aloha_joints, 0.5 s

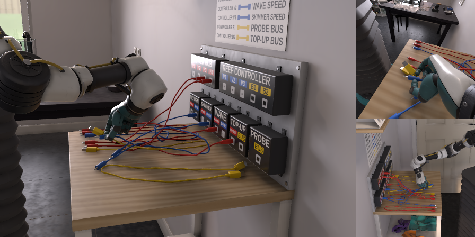R joints -2 51 100 96 -89 -42, 304 -325 46, -42 24 -87, 50 87 0, 5, tips 17 33 107, 18 59 107, 7 45 62, -10 43 56, -22 42 51. Torso joints 402. Base. Camera -252 -1156 373, 69 68 -26, 70 -71 1
[-0.038, 0.895, 1.741, 1.684, -1.554, -0.727, 0.05, 0.017, 0.033, 0.107, 0.018, 0.059, 0.107, 0.007, 0.045, 0.062, -0.010, 0.043, 0.056, -0.022, 0.042, 0.051, 0.402, 0.000, 0.000, 0.000]

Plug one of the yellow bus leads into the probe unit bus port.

[0.017, 0.915, 1.779, 1.637, -1.433, -0.342, 0.00, 0.019, 0.049, 0.098, 0.021, 0.045, 0.100, 0.007, 0.045, 0.063, -0.011, 0.043, 0.056, -0.021, 0.042, 0.051, 0.402, 0.000, 0.000, 0.000]
